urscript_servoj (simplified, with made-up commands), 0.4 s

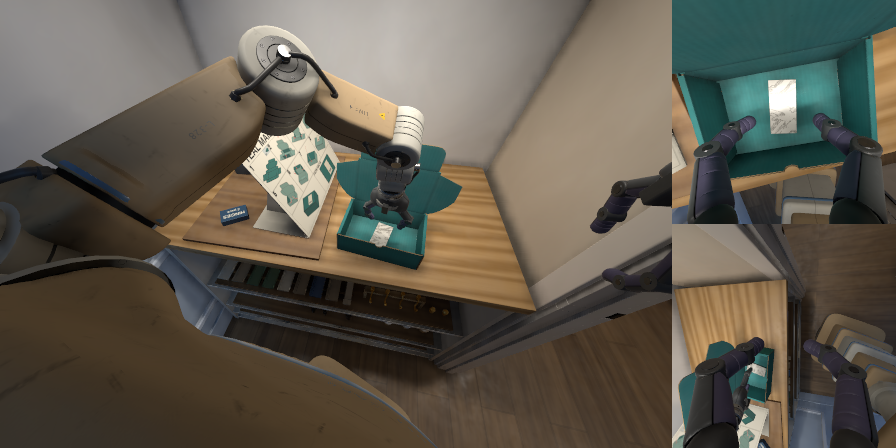R joints 140 14 -102 106 -84 28 -17, 391 -160 348, 31 -11 -95, -92 -28 -27, 46, tips 0 -32 146, 0 31 147. L joints 104 3 -126 73 -56 7 -101, 520 143 94, 27 3 -96, 10 -100 -1, 67, tips 0 42 146, 0 -41 147. Torso joints 526. Base. Head 32 49. Camera 87 40 572, 55 34 -76, 52 -85 0
right: servoj([2.4424, 0.2358, -1.7871, 1.8470, -1.4641, 0.4815, -0.3054])
right: rq_move(161)
right: set_thumb([0.000, -0.032, 0.146])
right: set_index([0.000, 0.031, 0.147])
left: servoj([1.8215, 0.0517, -2.2056, 1.2788, -0.9761, 0.1236, -1.7694])
left: rq_move(119)
left: set_thumb([0.000, 0.042, 0.146])
left: set_index([0.000, -0.041, 0.147])
set_torso([0.526])
set_base([0.000, 0.000, 0.0000])
set_head([0.5523, 0.8576])

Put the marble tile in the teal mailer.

right: servoj([2.4426, 0.2366, -1.7865, 1.8480, -1.4640, 0.4820, -0.3047])
right: set_index([0.000, 0.032, 0.147])
left: servoj([1.7671, 0.0483, -2.2239, 1.2548, -0.9366, 0.0857, -1.7791])
left: rq_move(118)
left: set_thumb([0.000, 0.043, 0.146])
left: set_index([0.000, -0.042, 0.147])
set_base([0.000, 0.000, -0.0001])
set_head([0.5505, 0.8572])
